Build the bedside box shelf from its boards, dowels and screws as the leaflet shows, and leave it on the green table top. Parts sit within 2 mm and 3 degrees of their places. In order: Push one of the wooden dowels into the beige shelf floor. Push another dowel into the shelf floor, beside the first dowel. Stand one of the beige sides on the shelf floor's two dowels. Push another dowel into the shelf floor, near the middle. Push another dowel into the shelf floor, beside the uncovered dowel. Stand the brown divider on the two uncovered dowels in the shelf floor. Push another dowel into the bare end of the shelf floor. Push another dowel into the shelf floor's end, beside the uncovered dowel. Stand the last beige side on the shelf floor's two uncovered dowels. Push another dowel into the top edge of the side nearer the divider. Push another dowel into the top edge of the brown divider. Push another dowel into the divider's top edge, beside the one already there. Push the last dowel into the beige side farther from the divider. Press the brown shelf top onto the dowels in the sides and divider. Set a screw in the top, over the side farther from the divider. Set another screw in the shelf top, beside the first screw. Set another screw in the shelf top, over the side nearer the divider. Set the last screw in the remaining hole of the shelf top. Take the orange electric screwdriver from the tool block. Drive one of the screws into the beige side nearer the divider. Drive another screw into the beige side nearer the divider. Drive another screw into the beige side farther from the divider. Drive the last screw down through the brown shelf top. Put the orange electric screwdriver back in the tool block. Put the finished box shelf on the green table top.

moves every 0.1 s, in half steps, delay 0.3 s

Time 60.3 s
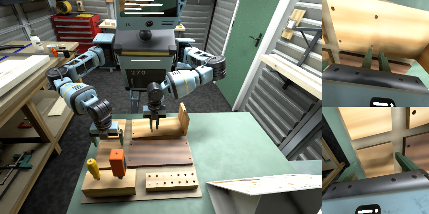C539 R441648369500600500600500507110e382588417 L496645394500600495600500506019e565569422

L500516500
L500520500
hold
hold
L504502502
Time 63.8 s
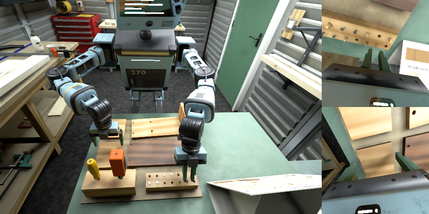C539 R441648369500600500600500508110e382588417 L531643324503591459600500506019e555581419

hold
L500504500
hold
L500500500500500502481
hold
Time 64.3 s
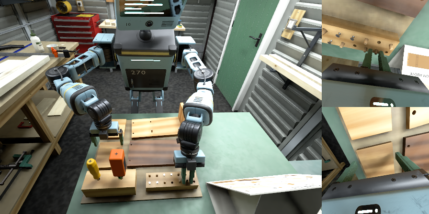C539 R441648369500600500600500507110e382588417 L531648324503591459600500506019e554584419

L502500500500500500500
L500500500
hold
hold
L500476500
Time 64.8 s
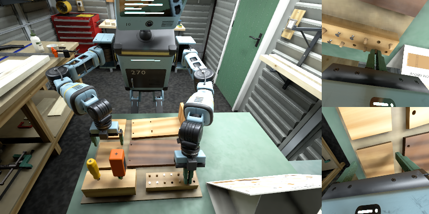C539 R441648369500600500600500507110e382588417 L531648324502591459600501506006e554584419

L496454504
L488450527
L479458552
L471466573
L462476588502500500500e552452519
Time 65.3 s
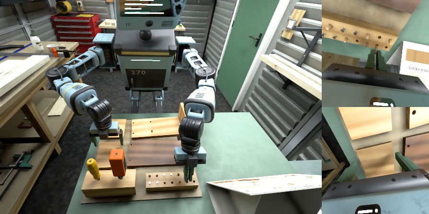C539 R441648369500600500600500507110e382588417 L531642325502591459600501506006e556581419

L457484598e542450520
L454484607e536460519
Re500498500 L452484609e528464518
L452486611
L452492609
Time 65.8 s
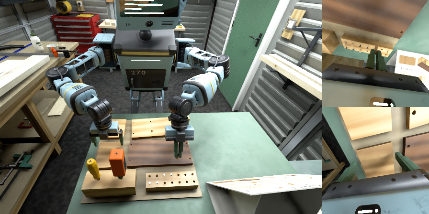C539 R441648369500600500600500507110e382588417 L521634347502591458600500506006e570568424

L452508609
L450522607
L449528605
L452532607e467500487
L453532605e454500484
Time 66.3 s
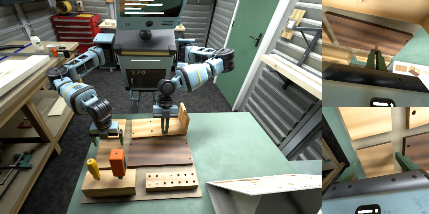C539 R441648369500600500600500507110e382588417 L507633376502591459600501506006e575561427

L455530601
L460528590
L468526571
L480526542
L490524519
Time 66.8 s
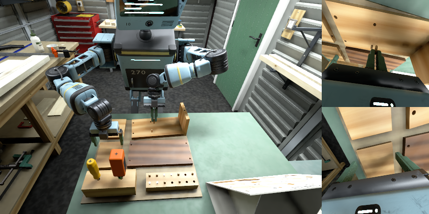C539 R441648369500600500600500507110e382587417 L494641404502591459600501506006e566561423

L499514506
hold
L500500500
hold
L498502500500500498500
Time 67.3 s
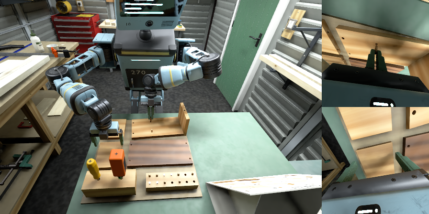C539 R441648369500600500600500508110e382588417 L490646413502591459600501506006e558566421

L498504502
L496508504
L498508500
L500508496
L502510498
L500512500
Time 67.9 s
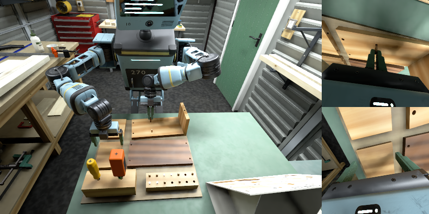C539 R441648369500600500600500507110e382587417 L489647413503591459600500506006e557566420

L500512500
L500512500
L500508500
L498506500500500502513
hold
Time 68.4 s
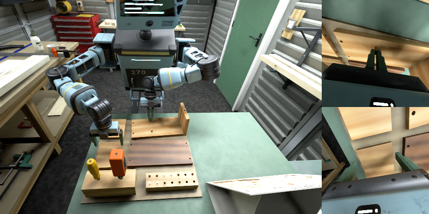C539 R442648369500600500600500508110e382587417 L489650413502591459600500506006e557568420

hold
hold
L502490500504500500500
L504470502510500499500
L506464503520500500500
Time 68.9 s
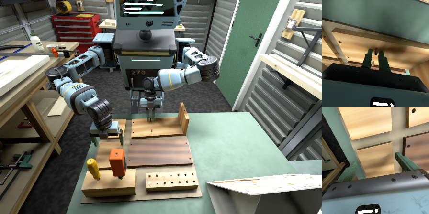C539 R441648369500600500600500507110e382588417 L489651413502591459600501506019e557569420

L511478505534500501500
L514494505544500502500
L513500505547500504500
L509502505538500502500
L504508504520500502500e508506501
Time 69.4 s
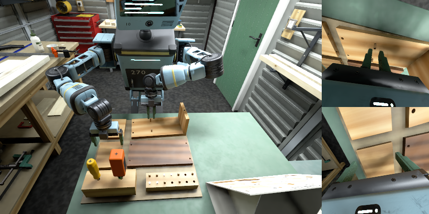C539 R441648369500600500600500508110e382587417 L491645414502596473600500506019e562566422

L502514502e502506500
L500516500e498508498
L500518500
L500516500
L502516500
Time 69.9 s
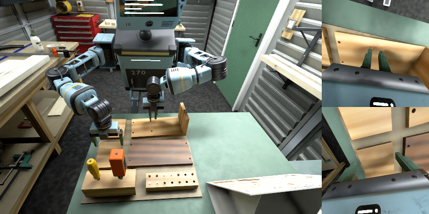C539 R441648369500600500600500508110e382588417 L493647415499600500600501506019e567569422

L502516500
L502508500
L502496500
L502482496
L501466484
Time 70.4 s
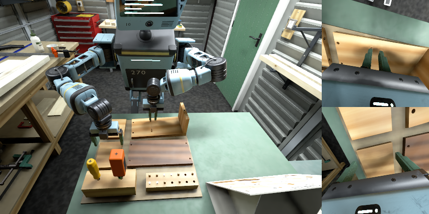C539 R441648369500600500600500507110e382588417 L493649415499600500600501506019e567571422

L500464478
L501478486
hold
hold
R498510504498500496500 L500486500
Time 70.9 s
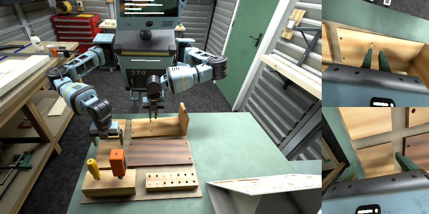C539 R441648369500600500600500507110e382588417 L493643412499600500600501506019e567568423

R497520506497502490500 L500472500
R494522505499502490500 L500478500
R496520502499500492500
R502516500500500496500
R502512500
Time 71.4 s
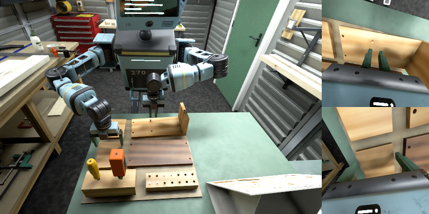C539 R441650369503600499600497507110e380589418 L493639411499600500600501506019e568566423

R504506500
R504502500
R504502500500500504500
R502506500499500508500
R502510500499500510500
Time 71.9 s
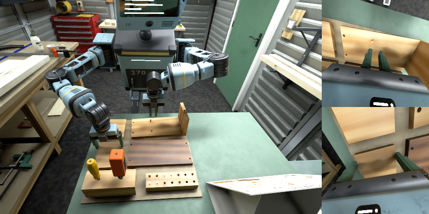C539 R441654370506600499600494507110e379591419 L493638411499600500600501506019e568566423

R500514502501500508500
R498518502501500506500
R498522500
R500516500
hold
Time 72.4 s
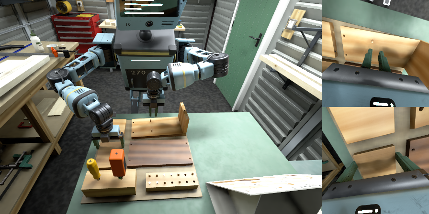C539 R442655369501600498600499507110e381591418 L493638411499600500600501506019e568566423

hold
R500502500500500500460 L504488496499500508500
R500498500500500500490 L509474493500500518517
R502482502500500498490 L517460488499500530500
R509462509499500494490 L519450486498500540500
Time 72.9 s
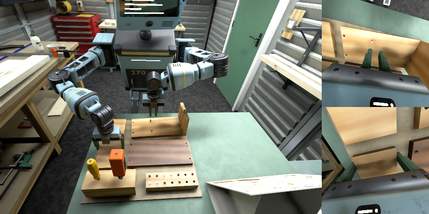C539 R442657370499600498600501507110e382592418 L493638411499600500600501506019e568566423

R529450527501500484500 L523438484498500548500e599518555
R551448550502500474500 L524432482499502552500e600520565
R566454566503502466500 L526428480497502555500
R575460575504502459500 L524432480497500553500
R578466579504500457500 L510452483498500544500
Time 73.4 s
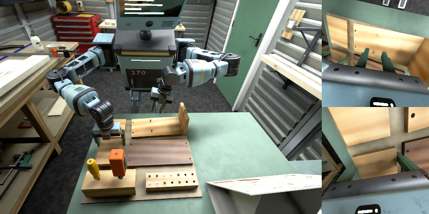C539 R445651372505600499600495507110e380590418 L498627408469595498595531506036e588568433

R578462579504500457500e474516519 L497474484499500536500
R578462579504500457500e479516516 L487496489500500520500
R577462577504500457500 L484510497
R569466572502500460500 L488510501500500502500
R560468563503502466500
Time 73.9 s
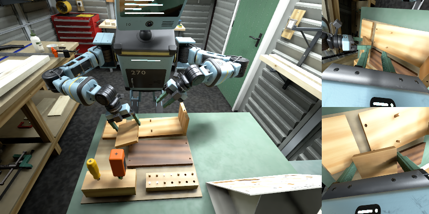C539 R464640392540592501591460505110e372593423 L502612403431573496573569504036e605577447

R547476548502502474500
R531484531500500482500
R513492515
R504496504
hold
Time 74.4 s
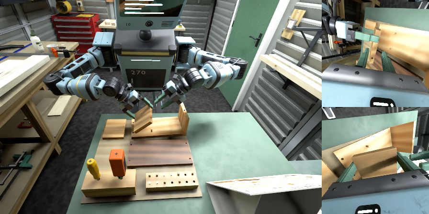C539 R482632410568574503574432503110e370600426 L500613402429570496570571504036e604579446

hold
R500500500500500498500 L484516495500500498500
L463536491502498496500
R498500498 L445558491
L433570492e450518454
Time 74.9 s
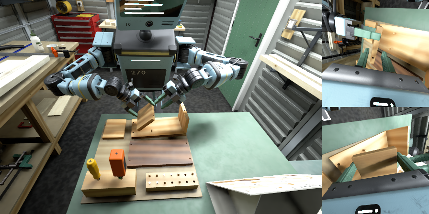C539 R484631412570571503571430503110e370601426 L500613402429570495570571504036e604579446

L433568494
L444558497
L460544498
L474526498
L488512499
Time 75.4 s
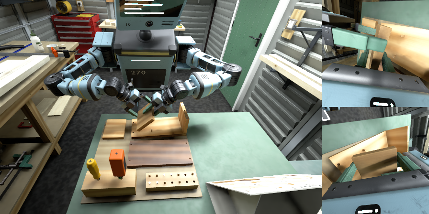C539 R484631412571570504570429503110e370601426 L484630400430572496572570505036e593583436

hold
hold
L500500500500498500464
hold
hold
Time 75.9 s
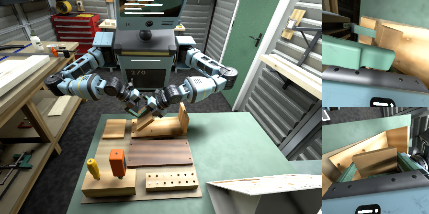C539 R484631412571570503570429503110e370601426 L479635400430572496571570505036e588586432

hold
hold
hold
R500500500500500502510
hold
R496494500
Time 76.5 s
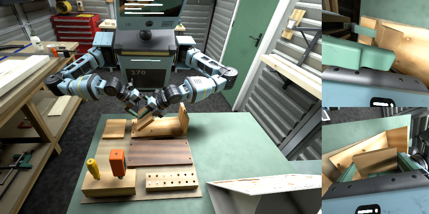C539 R484631412571570504570429503110e370601426 L479635400430571495571570506018e588586432

R488488499
R476476498
R464464499
R453460496498500502500 L512506501499502488500
R441458489498500504500 L526512504500502474500
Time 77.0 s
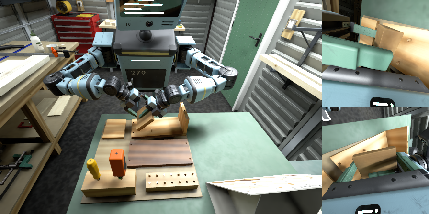C539 R482629412571571504571429503110e369601427 L478634400429571495570571506018e588586432

R428488483499500516500 L533506511502500458500
R411520468499500530500e472468519 L545508514504496437500e451420474
R400542459500498540500e477470514 L554506515505494427500
R396548457498498544500 L556504515505494427500
R395548455498500544500 L545508512504496439500
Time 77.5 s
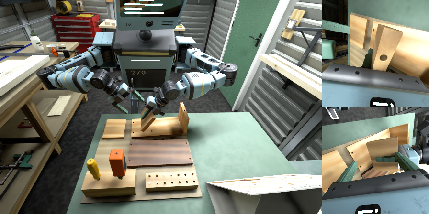C539 R467623409564577503577436504110e361595432 L484636402449586496586551508018e585580430

R395548455498500544500 L529514507502498460500
R393548456496500547500 L514514505502498480500
R393546456496500547500
R406540460498500540500e504488496 L502500500500500498500
R427530469499500532500 L500500500
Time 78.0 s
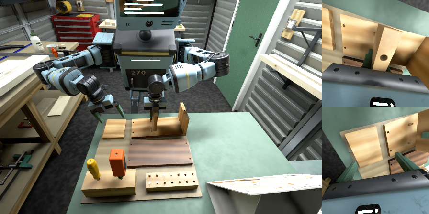C539 R438636397529596502596471505110e356589435 L495639405498600499599502512018e569565424

R454518480498498520500
R481510492499498510500
hold
hold
hold
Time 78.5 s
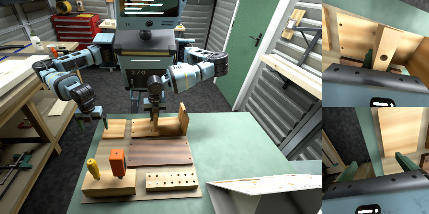C539 R419644389501600500600499506110e356587435 L495640405500600499599500512018e568565423

L484502497
L471504495502500502500
L478510496
L490514499
L498516500
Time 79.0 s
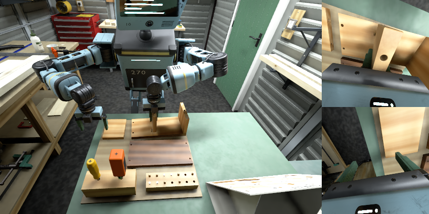C539 R419644389500600500600500506110e357587434 L493641405500600500599500512018e566565423

L500514500
L500518500
L500526500500500500500
L500530498
L500536498
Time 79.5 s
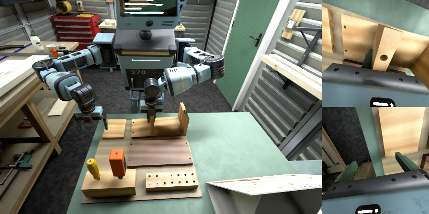C539 R419644389500600500600500506110e357587434 L491643404499600500599501512018e563567422

L500540500
L500544500502500502512
L500546500
L502548498
L502548498
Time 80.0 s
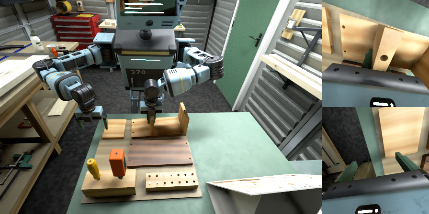C539 R419643389500600500600500506110e357587434 L491645404500600499599500512018e563568421

L504548498502500498500
hold
hold
L504546496498500496500e487512495
L503546494492500497500
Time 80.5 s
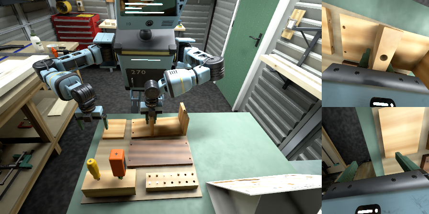C539 R419643389500600500600500506110e357587434 L490646404498600499599502512030e563569421

L503546490490500497500
L503546492492500497500
L504548500502500496500
L503548506512498497500
L501546510516498499500
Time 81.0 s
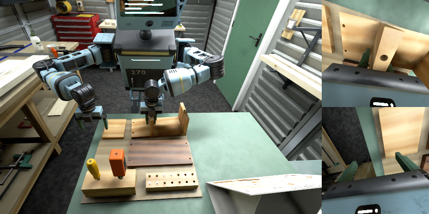C539 R419643389500600500600500506110e357588434 L490646403498600495599502512030e563568421

L501544510516500499500
L502546504508500497500
L504546496496500496500
L505546491489502495500
L505546489490500497500
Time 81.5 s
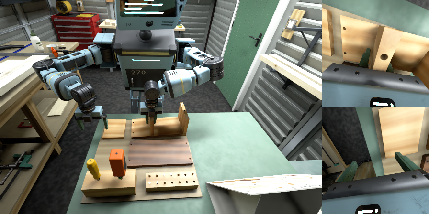C539 R419643389500600500600500506110e357588434 L490646405498600502599502512030e563570421

L506546497500500498500
L505548506512500499500
L503546512516500499500
L503544512516500499500
L503546506508500499500
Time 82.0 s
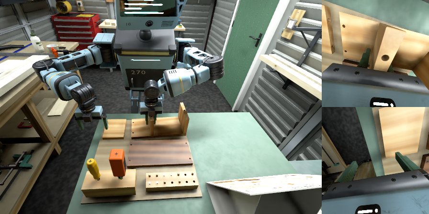C539 R419643389500600500600500506110e357588434 L490646404498600500599502512030e563569421

L504546498496500498500
L505546493490500497500e490504497
L507546491487500495500e492508497
L506546497498500498500e496518496
L505548508512500499500
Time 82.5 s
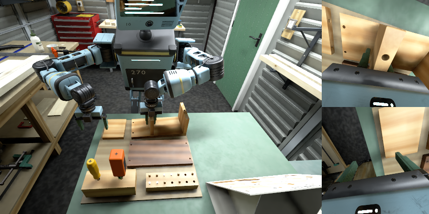C539 R419643389500600500600500506110e357588434 L490647404498600498599502513030e563569421

L503546512518500498500
L503544512516500499500
L503546506506502499500
L506546497496500498500
L505546493492500497500
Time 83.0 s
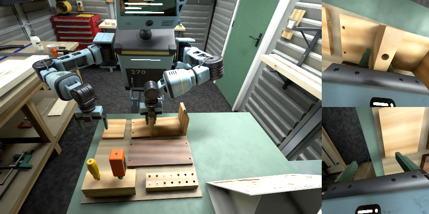C539 R419643389500600500600500506110e357587434 L490647404498600502599501513030e562569421

L505546489488500497500
L504546498498500498500
L505548508512500497500
L503546512518500498500
L503544512516500501500
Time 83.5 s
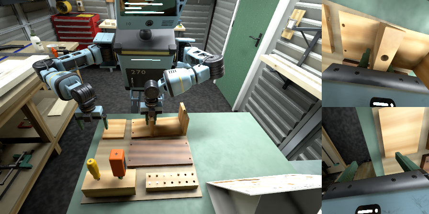C539 R419643389500600500600500506110e357587434 L490646403498600495599502512030e563568421

L505546506506500499500
L506546495496500496500
L505546493489500495500
L505546489488500497500
L504546498500500498500
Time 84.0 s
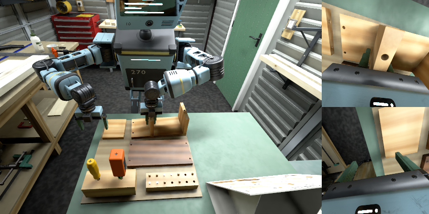C539 R419643389500600500600500506110e357587434 L490647404498600499599502513030e563569421

L503548508512500499500
L503546512518500500500
L503544512516500499500
L503546506506502497500e489518495
L504546498496502496500
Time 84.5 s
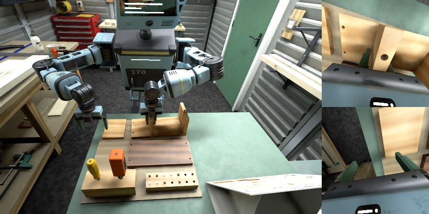C539 R419643389500600500600500506110e357587434 L490647404498600500599502513030e563569421

L505546493492502497500
L505546491488500497500
L504546498498500496500
L505548508510500497500
L505546506508500499500
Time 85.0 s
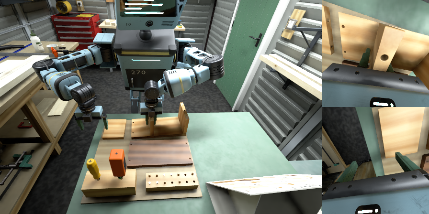C539 R419643389500600500600500506110e357587434 L490647403498600496599502512030e563568421

L504546502
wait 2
L506546497498500496500
L505546493492498497500
L505546491490498497500
L505548493492500497500
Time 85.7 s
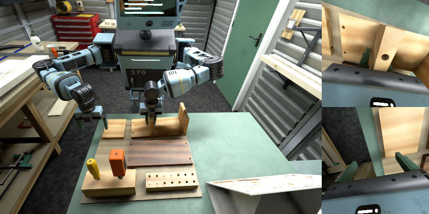C539 R419643389500600500600500506110e357587434 L490647404498600499599502512030e563569421

L506548499500500498500
L505548508510500499500
L503546512516500499500
R500502496 L503546514516500499500
L505546508506500499500
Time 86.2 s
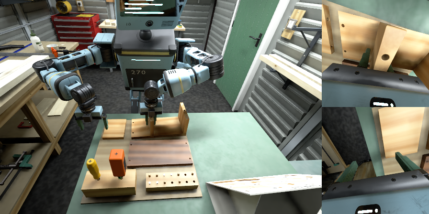C539 R419643389500600500600500506110e357587434 L490647403498600497599502512030e562568421

L506548499496500498500
L506546501
hold
L504546504502500498500
hold
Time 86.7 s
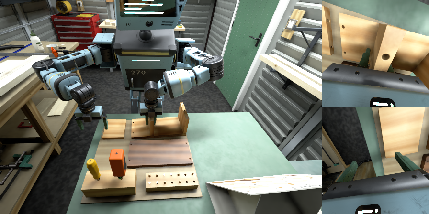C539 R419643389500600500600500506110e357587434 L490647404499600499599502512030e562569421

hold
hold
hold
L504522504e500500500
L506496503
L504454504
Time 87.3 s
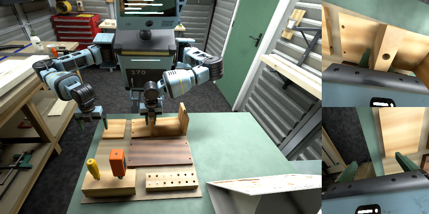C539 R419643389500600500600500506110e357587434 L490647404499600499599501512030e562569421

L502410502
L500388500
L501392490498500500489e506442518
L501424450492500499500
L502460407484502497500
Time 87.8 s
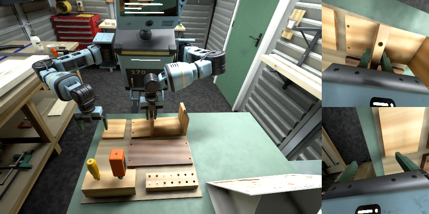C539 R419643389500600500600500506110e357587434 L491634404499600500599501512030e564563423

L501488383480504498500
L503502377478504498500e471508491
L503512375476502498500
L503516377476502498500
L503534381476502498500
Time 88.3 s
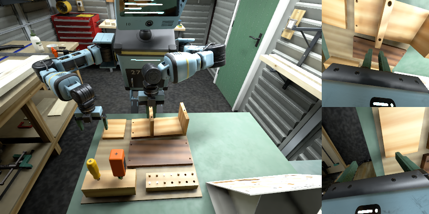C539 R419643389500600500600500506110e357587434 L491620384500599488599501510019e561555424

L501550385476504498500
L502558389478504498500
L502558391478502498500
L501556398478502498500
L500552410482502500500
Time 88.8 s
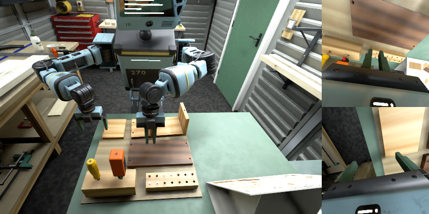C539 R419643389500600500600500506110e357587434 L493627352502595467600501508019e551563420

L500546440486502499500
L499538468
L499522486
hold
L500502500498500500500
